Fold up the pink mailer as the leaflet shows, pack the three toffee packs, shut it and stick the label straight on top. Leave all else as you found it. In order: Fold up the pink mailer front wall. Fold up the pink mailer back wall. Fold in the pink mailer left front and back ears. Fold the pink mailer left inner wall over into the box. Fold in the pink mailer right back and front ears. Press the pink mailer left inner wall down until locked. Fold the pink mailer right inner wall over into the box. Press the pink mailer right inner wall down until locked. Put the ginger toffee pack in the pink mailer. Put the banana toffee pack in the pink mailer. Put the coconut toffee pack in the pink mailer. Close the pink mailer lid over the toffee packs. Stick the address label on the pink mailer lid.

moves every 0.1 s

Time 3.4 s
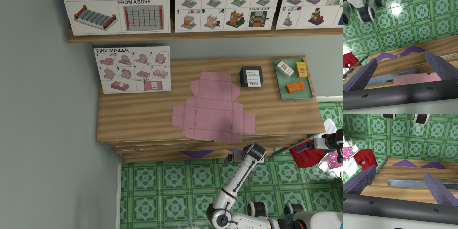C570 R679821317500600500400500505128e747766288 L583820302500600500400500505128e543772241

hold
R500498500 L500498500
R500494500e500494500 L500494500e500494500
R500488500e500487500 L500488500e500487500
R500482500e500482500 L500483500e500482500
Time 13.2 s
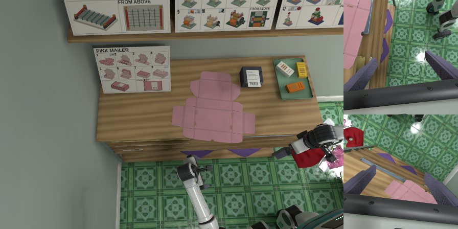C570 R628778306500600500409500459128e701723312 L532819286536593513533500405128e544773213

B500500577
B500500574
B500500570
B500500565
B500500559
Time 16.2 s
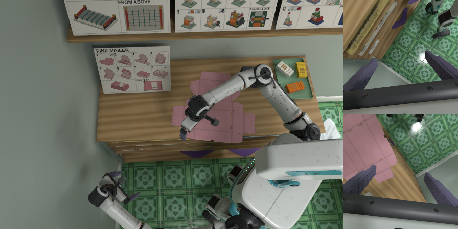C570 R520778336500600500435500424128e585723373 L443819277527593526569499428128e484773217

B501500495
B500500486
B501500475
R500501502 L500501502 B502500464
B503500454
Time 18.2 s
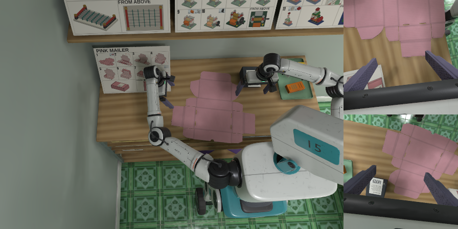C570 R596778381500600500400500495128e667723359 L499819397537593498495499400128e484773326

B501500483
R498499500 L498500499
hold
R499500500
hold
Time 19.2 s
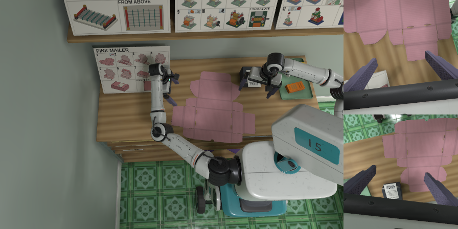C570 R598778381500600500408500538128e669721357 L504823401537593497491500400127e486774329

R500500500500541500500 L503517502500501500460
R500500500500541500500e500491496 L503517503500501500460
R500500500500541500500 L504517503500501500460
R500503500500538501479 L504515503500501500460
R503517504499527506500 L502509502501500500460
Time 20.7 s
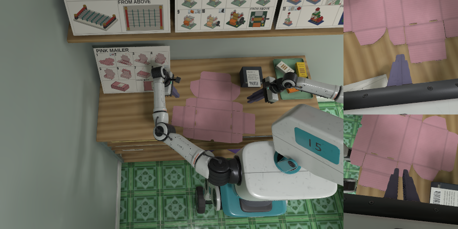C570 R606822390453588502502498600000e702749352 L506833402538593496489500401000e488778330

R507538507499509513500
R505524505500506508500
hold
hold
hold
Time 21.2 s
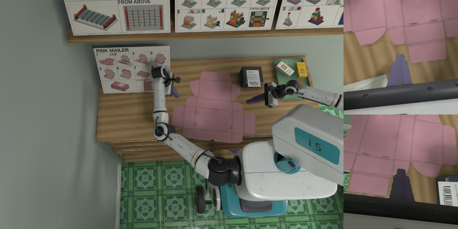C570 R608833392443582506511500599000e707758348 L506833402538593496489500401000e488778330

R505516498e501503499 L505515499
R510531496 L510531499
R512537496499501500500 L513538498499501500500
R511535496 L511535499
R507529496 L507529498
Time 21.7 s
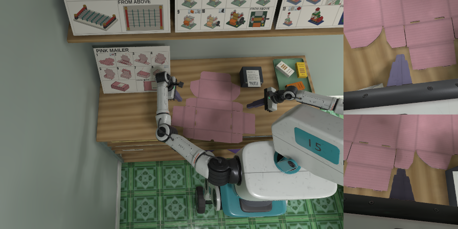C570 R612847390443582506511501599000e708764347 L510848402538592495488499401000e491783330

R503521496 L503522496
R500511490 L500511490
R499505482 L498505482
R497505475499500499500 L497505476
R496505472 L497505474
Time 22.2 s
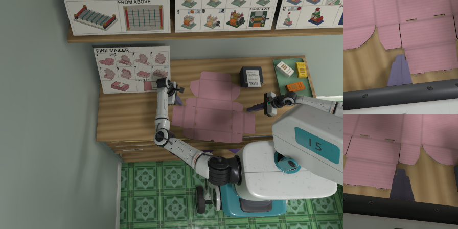C570 R613852386443582509512498599000e710766345 L511852397538593498489502401000e487786323

R496505478 L498505480
R497505487 L499505489497501501500
hold
hold
hold
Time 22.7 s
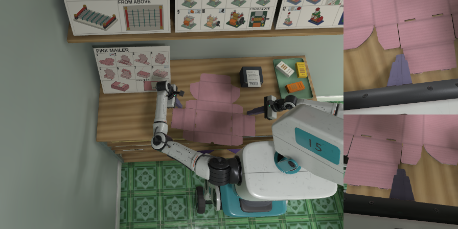C570 R613852382443582509513498599000e711765344 L510852393537593497488502401000e485786320

Le506509499
Le510515499
Le511516499
Le512516500
Le513515501
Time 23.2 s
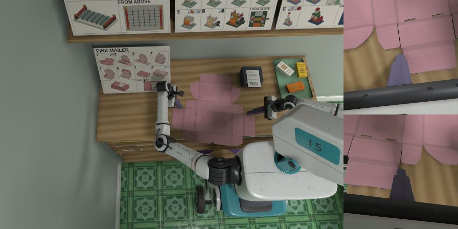C570 R613852382443582509512498599000e711765344 L510852393537593497488501401000e489792320

hold
Le505506500
hold
hold
hold
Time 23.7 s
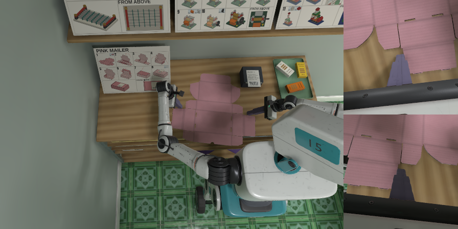C570 R613852382443582509512498599000e711765344 L510852393537593497488501401000e492795320

R498493501498499500500 L500491500
R494483508498499500520 L502478501499500498500
R478482512500499502500e486493512 L507476487504501493500
R463493505500499504539e476500517 L512485464507502489500e481512452
R454498502500500504500 L514492452509502487500e480514436
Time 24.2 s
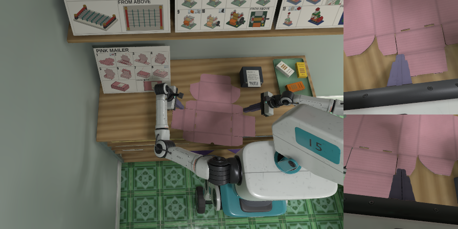C570 R604847385441580506511500599010e706764349 L513844386545589501487507401000e487796311

R453499501500501504540 L515494449510503486500e484510432
R453499502501500505527 L516494448510504486500e491507433
R453500502501500505527 L516495448509503486500e499507435
R453501501501500505500 L516495448509503485500e508508437
R453500502501500505520 L516495448509504485500e517510439
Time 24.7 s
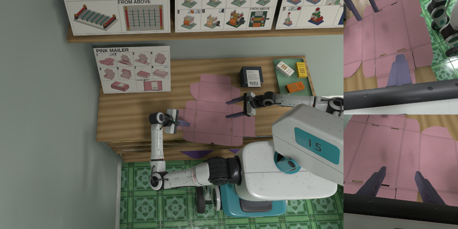C570 R577847385434575507511500599078e688769357 L522841358566574514487529405000e484801274

R453500502501501505500 L516496448509504486500e525510442
R456502501501501504500 L518499451510503487500
R470509501 L525507460511503489500
R487517501 L532514470511504491500
R497522501500500501500 L535519478510504493500
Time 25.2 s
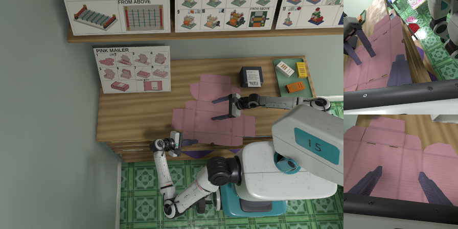C570 R558850386430571508511500599098e672775358 L534844335581554523490551414000e501806248

R500521500500500501503 L534523483510503494500
R502522500 L526530491508502496500
L517533499505502497500
L509520512
L504503521
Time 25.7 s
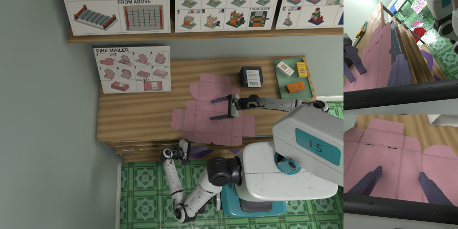C570 R557851387427567509512500599098e672778357 L547857332586544526491562422000e512811245

L501492521
L501486517
L502480518499499500500e496504510
L502476518497499500500e494503511
L502475520494499501500
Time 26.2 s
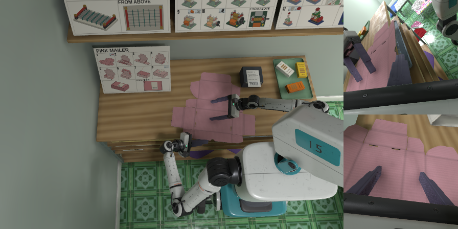C570 R557851386426567509512500599101e672779357 L548849339586546523490559420000e509813251

L502477524492499501500
L503482527492499501500
L503488529492499501500
L502494529492499500500
L502499529492499500500
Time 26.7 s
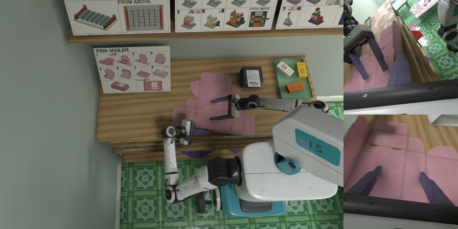C570 R557851386427567509512500599101e672778357 L549841352585551516489546412000e500814267

L502504527492498501500
L501506521494498501500
L499497503
L495487485500499500521e499497482
L488484477500498502500
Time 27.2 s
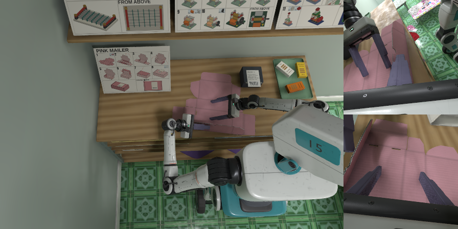C570 R557851387426567509512500599101e672778357 L549839355584553512489538408000e498813273

L482486479500498503540
L477489483500498505540
L475491487500498505538
L484495492500499503500
hold
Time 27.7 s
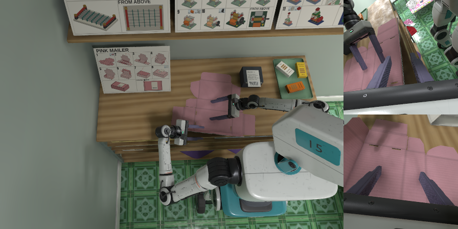C570 R557851386426567509512500599101e672778357 L539833346579560515489538408050e494808263

L499501501500500500500
hold
L501502502500500500495
L506511506503500499500
L511521510506501499490
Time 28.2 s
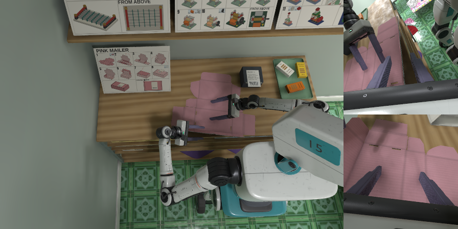C570 R557851387426567509512500599101e672778357 L541837347579559517489541409050e495809262

L513526512507501499500
L512526512507501499473
L509523511505501500500
L505519510502500500500e509508506
L501511507
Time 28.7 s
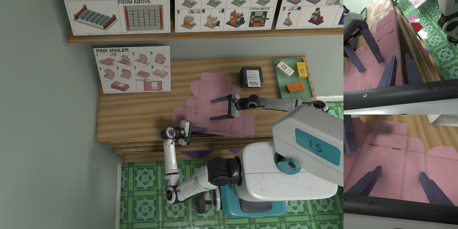C570 R557851387426567509512500599101e672778357 L546848353580556521488549414022e502814264

L500504503
hold
L499501501500500500478
hold
hold
hold
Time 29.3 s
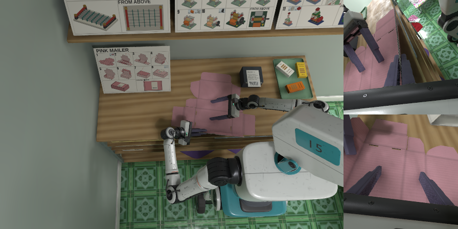C570 R557851387427567509512500599101e672778357 L546848353580556521489549414003e502814264

R507518498
R508500500499500495500
R510479502498501496497
R512462501495503501500
R520461496490503504494 L500499499
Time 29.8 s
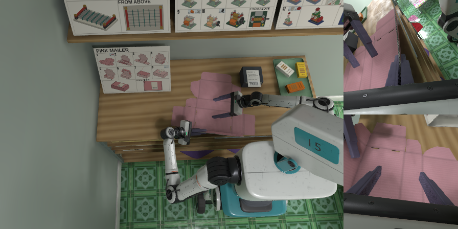C570 R561842387428569508514504599101e677772359 L546848353580556521489549414003e502814264

R527473492487503506500 L497492494500501501500
R529481490485503508497 L494483489500502500500
R530485489484503509500 L493478487500503500500
R530486489484503509500 L493477489500503500500
R529487489484503509500 L495476491
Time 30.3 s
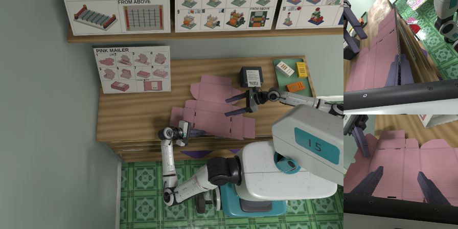C570 R576831382419559495518533593092e696776351 L543840348580557518485549414003e498811262

R529486489484503508495 L496475493500502499500
R529486490485503508500 L496475493
R529487489485503509497 L496477493500502500500
R532492488485503508500 L498486495
R535500489486503507500
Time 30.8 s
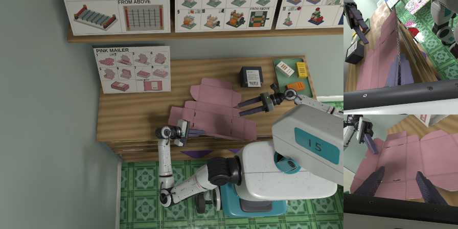C570 R593824376411542486516560578084e711781339 L541827344581557516483549414003e494807261

R534513491491501505500
R529526493497500502500
R519536496
R510537498
R504524499
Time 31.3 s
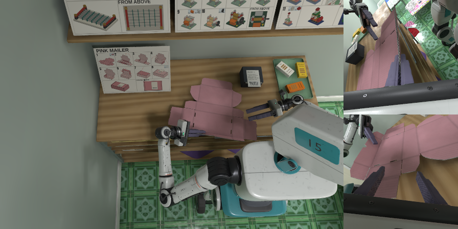C570 R606837373408537484514567573084e714787330 L541827344581556516483549414003e494807261

R501509499
hold
hold
R486500503e492499509
R473500506 Le503503501
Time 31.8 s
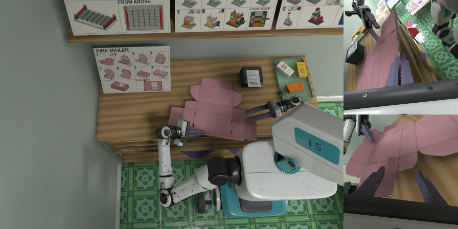C570 R604840373409537484514567573084e713788331 L541827344581556516483549415003e494807261

R467500507
R468500506
R468499507
R469497505500500500490 L501501500
R476486503 L501509500
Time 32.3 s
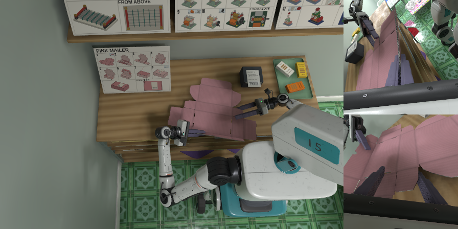C570 R587840377409538484515567573084e702791339 L540828344580557516483548414003e495808261

R484472500500499501479 L502517500
R486466495 L502520501
R488469494500500500483 L502521502
R488475488 L501521501500500500500
R488483482500499501483 L500521500
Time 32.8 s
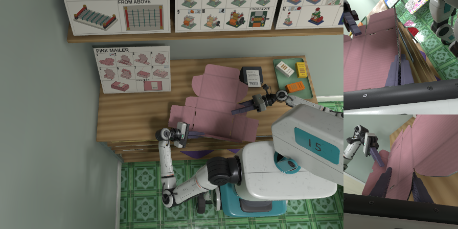C570 R580825375409538484515567573047e702784343 L541838345582556516483549415003e498810260

R489488479 L500521500
R490491480500500500493 L500520500
R493496487 L500512500
R496500494
R498501498 L500501500
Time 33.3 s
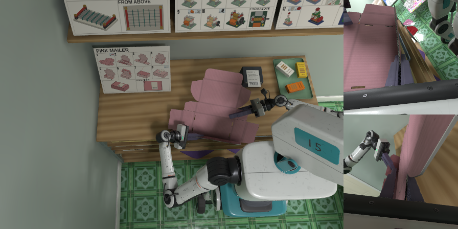C570 R576821367409537484515567573023e703782344 L541846344581556516483549415003e499811260

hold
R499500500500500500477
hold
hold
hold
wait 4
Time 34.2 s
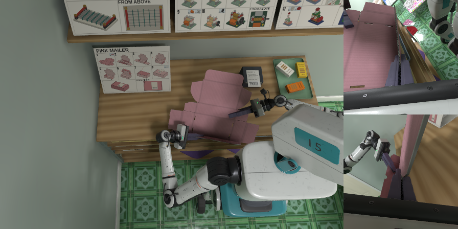C570 R575821367409537484514567573003e703782344 L541846344582556516483549415003e499811260

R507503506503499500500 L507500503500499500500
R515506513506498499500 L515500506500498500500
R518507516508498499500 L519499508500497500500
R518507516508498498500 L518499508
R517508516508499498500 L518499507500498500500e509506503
